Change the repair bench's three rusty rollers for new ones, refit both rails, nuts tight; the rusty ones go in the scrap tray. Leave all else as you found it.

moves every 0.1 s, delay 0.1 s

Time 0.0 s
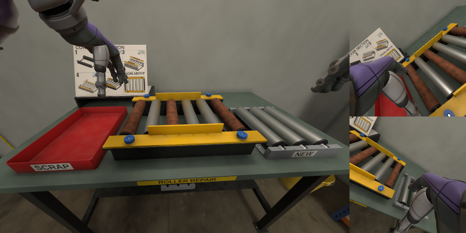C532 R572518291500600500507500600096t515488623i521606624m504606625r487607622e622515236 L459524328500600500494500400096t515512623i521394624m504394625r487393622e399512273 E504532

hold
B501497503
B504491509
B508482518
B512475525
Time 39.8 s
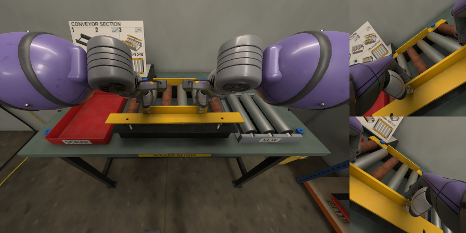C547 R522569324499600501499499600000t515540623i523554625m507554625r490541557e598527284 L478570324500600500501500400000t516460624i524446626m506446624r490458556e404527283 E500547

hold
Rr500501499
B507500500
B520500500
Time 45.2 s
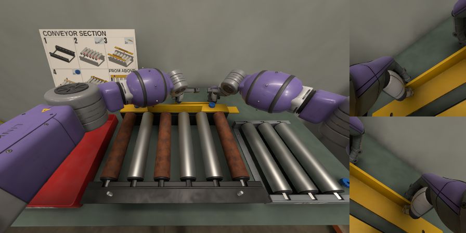C547 R550605371499600501499499600008t515535623i523557624m506558625r490543556e594544286 L505605371500600500501500400008t515464624i524442626m506442625r490457556e447545299 E500547

Rt500483501i500518501m500517500r500498506 Lt500517500i500484499m500483500r500502507
Rt500483500i500518500m500517500r500499505 Lt500517500i500483500m500482500r500501505
Rt500486500i500513500m500514500 Lt500514500i500486500m500486500
Rr500500502
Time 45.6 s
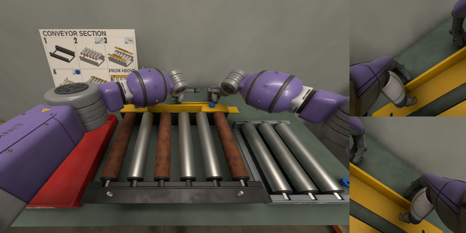C547 R550605371499600501499499600047t515516624i523579626m506578625r490540564e594544286 L505605371500600500501500400047t515484624i524422625m506421625r490460564e447545299 E500547

Ri500503500 Lr500500501
Rr500500501
hold
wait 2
R500498500 L500498500
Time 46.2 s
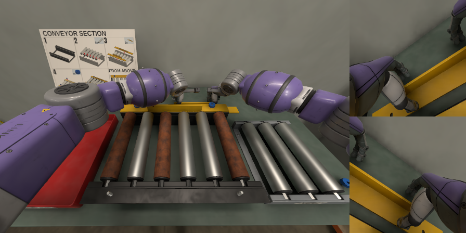C547 R550605371499600501499499600064t515507624i524586625m506586626r490540566e594544286 L505605371500600500501500400064t515493624i524414625m506413625r490460566e447545299 E500547

R500492500 L500493500
R500483500 L500484500
R500468500 L500471500e496483503
R500455500e504478501 L499459500500501500500e493476503
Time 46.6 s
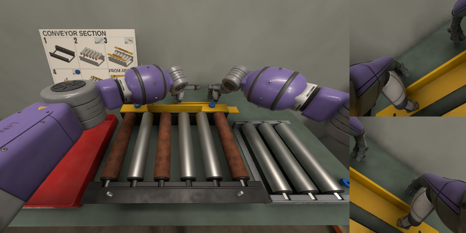C547 R550600371499600501499499600064t515507624i524586625m506586626r490540566e594543285 L505600371500600500501500400064t515493624i524414625m506413625r490460566e447544299 E500547

R499449499e504475501 L495453498500501500500e490475502
R498447496500499500500e504476499 L491450495500502500500e484475500
R494454486501494500500e510481493 L480455490501505500500e471478497
R489462475502488500500e517485487 L469460486502507500500e457481491
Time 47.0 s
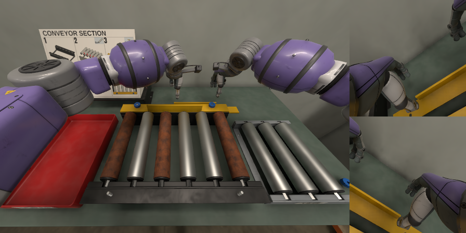C547 R549578370499600501498499600064t515507624i523586625m506586626r490540566e596533285 L503581369500600501499501400064t515493624i524414625m506413625r490460566e442534300 E500547

R482481461503482500500e523495480 L457473480502509500500e446489485
R479497454505478501500e525502476 L450484476502511500500e438496477
R483516462504482501500 L446494474502512499500e438502471
R489529476502488501500 L445500473502512499500e439504464
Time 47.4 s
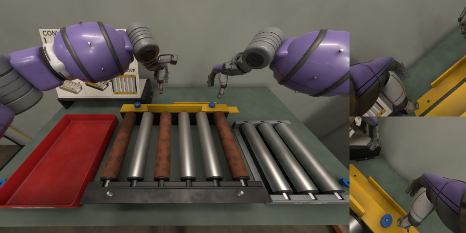C547 R542572354498600508472492596064t515507624i523586625m506586626r490540566e605530278 L485570361500600505485505401064t515493624i524414625m506413625r490460566e421528294 E500547

R494531488 L446505475502512499500e444505460
R498523496 L452509478502511500500
R500512500 L467520484501508500500
L480529490500505500500
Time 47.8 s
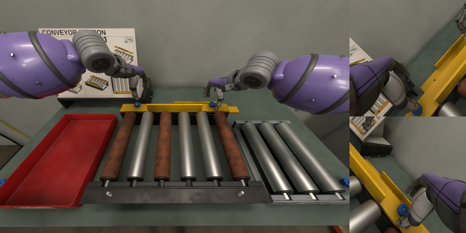C547 R540582350497600508465491593064t515507624i523586625m506586626r490540566e608535274 L463572351502600509469509405064t515493624i524414625m506413625r490460566e398530278 E500547

L492528496
L497520499
L499511500
L500504500
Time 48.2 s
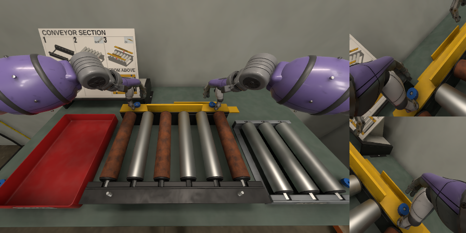C547 R540582350497600508465491593064t515507624i523586625m506586626r490540566e608535274 L460582349503600508466509406064t515493624i524414625m506413625r490460566e393534273 E500547

hold
hold
R502500511 L510501506
R504501521 L518501513
R501501524 L517501519
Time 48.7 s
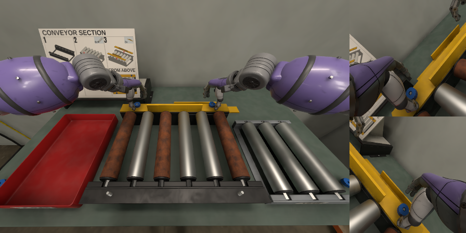C547 R541582352497600508465491593064t515507624i523586625m506586626r490540566e608535275 L462583350503600508466509406064t515493624i524414625m506413625r490460566e395535274 E500547

R495500522t501504500 L509499521e515499514
R486499516t502508501 L499499520t498492500e509498508
R481500508t505509501 L490500517t496491500e502497502
R481500496t507508501 L482501509t493493500
